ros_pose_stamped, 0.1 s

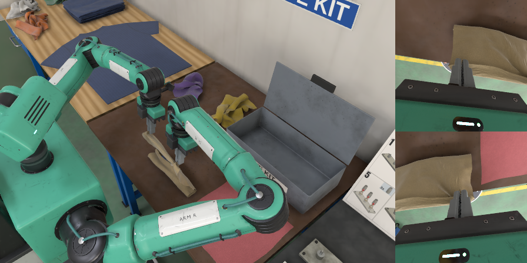R 423 -94 174, -14 0 -99, -2 -100 0, 2. L 430 89 167, -12 0 -99, -1 -100 0, 2. Base. Camera 49 -682 1012, 43 56 -71, 78 -62 -2
right_pose: {position: {x: 0.4227, y: -0.0937, z: 0.1742}, orientation: {x: -0.997, y: 0.011, z: 0.070, w: 0.001}}
right_gripper: {position: 0.0023}
left_pose: {position: {x: 0.4299, y: 0.0891, z: 0.1674}, orientation: {x: -0.998, y: 0.006, z: 0.062, w: 0.001}}
left_gripper: {position: 0.0020}
base: {forward: 0.0000, left: 0.0000, turn_left: 0.000}

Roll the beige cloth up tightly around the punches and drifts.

right_pose: {position: {x: 0.3971, y: -0.0940, z: 0.1651}, orientation: {x: -0.995, y: 0.011, z: 0.095, w: 0.002}}
right_gripper: {position: 0.0000}
left_pose: {position: {x: 0.4051, y: 0.0893, z: 0.1584}, orientation: {x: -0.996, y: 0.006, z: 0.088, w: 0.000}}
left_gripper: {position: 0.0000}
